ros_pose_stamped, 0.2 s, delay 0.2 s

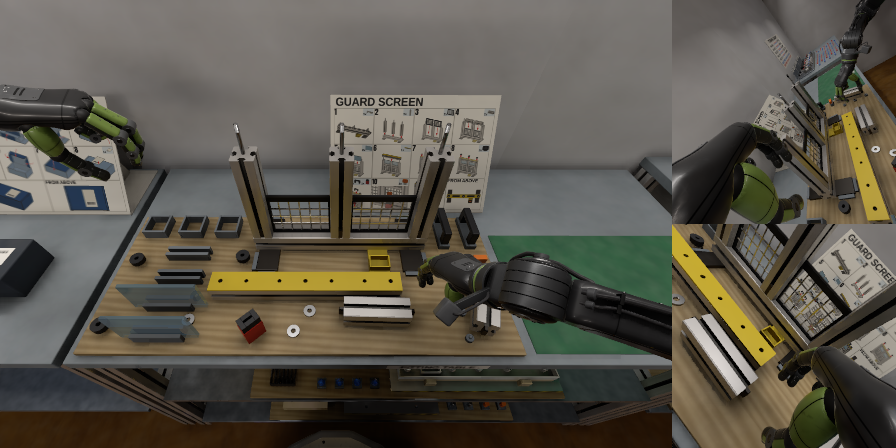R 379 -189 101, 0 0 -100, 94 33 0, 57, tips 15 11 124, 23 83 125, 6 83 125, -10 40 66, -21 39 59. L 465 321 345, 11 -32 -94, -32 89 -34, 40, tips 15 -19 124, 24 -74 125, 7 -75 125, -10 -40 66, -21 -39 60. Base. Head 0 49. Camera 100 0 626, 66 0 -75, 0 -100 0
right_pose: {position: {x: 0.3790, y: -0.1888, z: 0.1006}, orientation: {x: 0.579, y: 0.816, z: 0.000, w: 0.001}}
right_gripper: {position: 0.0574}
right_thumb: {thumb_x: 0.0148, thumb_y: 0.0107, thumb_z: 0.1242}
right_index: {index_x: 0.0235, index_y: 0.0829, index_z: 0.1251}
right_middle: {middle_x: 0.0060, middle_y: 0.0832, middle_z: 0.1251}
right_ring: {ring_x: -0.0100, ring_y: 0.0400, ring_z: 0.0665}
right_little: {little_x: -0.0213, little_y: 0.0389, little_z: 0.0594}
left_pose: {position: {x: 0.4646, y: 0.3205, z: 0.3447}, orientation: {x: -0.168, y: 0.971, z: -0.170, w: 0.029}}
left_gripper: {position: 0.0401}
left_thumb: {thumb_x: 0.0153, thumb_y: -0.0194, thumb_z: 0.1241}
left_index: {index_x: 0.0240, index_y: -0.0743, index_z: 0.1248}
left_middle: {middle_x: 0.0066, middle_y: -0.0746, middle_z: 0.1254}
left_ring: {ring_x: -0.0097, ring_y: -0.0404, ring_z: 0.0662}
left_little: {little_x: -0.0210, little_y: -0.0393, little_z: 0.0596}
base: {forward: 0.0000, left: 0.0000, turn_left: 0.000}
head: {pan: 0.000, tilt: 0.849}

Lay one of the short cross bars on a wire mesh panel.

right_pose: {position: {x: 0.3890, y: -0.2318, z: 0.1075}, orientation: {x: 0.457, y: 0.889, z: 0.001, w: -0.001}}
right_gripper: {position: 0.0575}
right_thumb: {thumb_x: 0.0149, thumb_y: 0.0104, thumb_z: 0.1242}
right_index: {index_x: 0.0235, index_y: 0.0831, index_z: 0.1251}
right_middle: {middle_x: 0.0060, middle_y: 0.0833, middle_z: 0.1252}
right_ring: {ring_x: -0.0096, ring_y: 0.0401, ring_z: 0.0664}
right_little: {little_x: -0.0211, little_y: 0.0389, little_z: 0.0593}
left_pose: {position: {x: 0.4649, y: 0.3208, z: 0.3445}, orientation: {x: -0.168, y: 0.970, z: -0.170, w: 0.029}}
left_gripper: {position: 0.0395}
left_thumb: {thumb_x: 0.0154, thumb_y: -0.0195, thumb_z: 0.1241}
left_index: {index_x: 0.0240, index_y: -0.0744, index_z: 0.1248}
left_middle: {middle_x: 0.0065, middle_y: -0.0746, middle_z: 0.1254}
left_ring: {ring_x: -0.0098, ring_y: -0.0406, ring_z: 0.0654}
left_little: {little_x: -0.0216, little_y: -0.0394, little_z: 0.0591}
base: {forward: -0.0002, left: -0.0001, turn_left: 0.000}
